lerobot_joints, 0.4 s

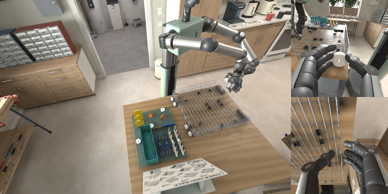R joints 101 -13 -123 62 -64 14 98, 620 62 136, 19 -8 -98, 36 93 -1, 21, tips 0 -20 145, 23 18 146, 0 19 146, -23 18 146. L joints 70 41 -109 54 -53 87 91, 501 201 114, -30 -94 -14, -95 31 0, 25, tips 0 22 145, 23 -16 145, 0 -21 147, -23 -20 146. Torso joints 837. Base. Camera 890 -939 1014, -59 31 -75, 56 82 -10
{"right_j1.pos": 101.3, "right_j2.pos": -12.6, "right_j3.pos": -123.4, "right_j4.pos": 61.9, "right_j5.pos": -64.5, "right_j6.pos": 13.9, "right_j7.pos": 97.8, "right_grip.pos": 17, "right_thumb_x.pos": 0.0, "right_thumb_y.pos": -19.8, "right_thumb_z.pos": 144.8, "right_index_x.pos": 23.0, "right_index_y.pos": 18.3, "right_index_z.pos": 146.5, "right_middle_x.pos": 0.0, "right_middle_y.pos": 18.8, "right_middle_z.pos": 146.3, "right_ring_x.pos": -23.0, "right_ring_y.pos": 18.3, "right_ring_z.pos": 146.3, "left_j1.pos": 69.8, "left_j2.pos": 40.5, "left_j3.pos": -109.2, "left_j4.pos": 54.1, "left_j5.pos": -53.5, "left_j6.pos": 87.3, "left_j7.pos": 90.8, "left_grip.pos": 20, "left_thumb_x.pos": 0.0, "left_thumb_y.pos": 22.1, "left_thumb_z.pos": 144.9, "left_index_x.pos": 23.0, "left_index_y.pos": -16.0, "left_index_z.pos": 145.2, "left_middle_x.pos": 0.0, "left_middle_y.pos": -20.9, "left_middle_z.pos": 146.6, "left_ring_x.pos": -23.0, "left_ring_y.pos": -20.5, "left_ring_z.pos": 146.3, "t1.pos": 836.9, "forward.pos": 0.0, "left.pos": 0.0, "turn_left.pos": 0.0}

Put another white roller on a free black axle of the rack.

{"right_j1.pos": 96.9, "right_j2.pos": -13.3, "right_j3.pos": -122.9, "right_j4.pos": 58.8, "right_j5.pos": -64.7, "right_j6.pos": 10.8, "right_j7.pos": 96.1, "right_grip.pos": 17, "right_thumb_x.pos": 0.0, "right_thumb_y.pos": -20.5, "right_thumb_z.pos": 144.5, "right_index_x.pos": 23.0, "right_index_y.pos": 18.6, "right_index_z.pos": 146.6, "right_middle_x.pos": 0.0, "right_middle_y.pos": 19.5, "right_middle_z.pos": 146.1, "right_ring_x.pos": -23.0, "right_ring_y.pos": 18.6, "right_ring_z.pos": 146.4, "left_j1.pos": 70.2, "left_j2.pos": 41.2, "left_j3.pos": -108.6, "left_j4.pos": 55.1, "left_j5.pos": -54.2, "left_j6.pos": 86.8, "left_j7.pos": 90.8, "left_grip.pos": 8, "left_thumb_x.pos": 0.0, "left_thumb_y.pos": 14.9, "left_thumb_z.pos": 142.8, "left_index_x.pos": 23.0, "left_index_y.pos": -15.9, "left_index_z.pos": 145.3, "left_middle_x.pos": 0.0, "left_middle_y.pos": -15.7, "left_middle_z.pos": 145.3, "left_ring_x.pos": -23.0, "left_ring_y.pos": -14.3, "left_ring_z.pos": 144.3, "t1.pos": 831.7, "forward.pos": 0.0, "left.pos": 0.0, "turn_left.pos": 0.0}
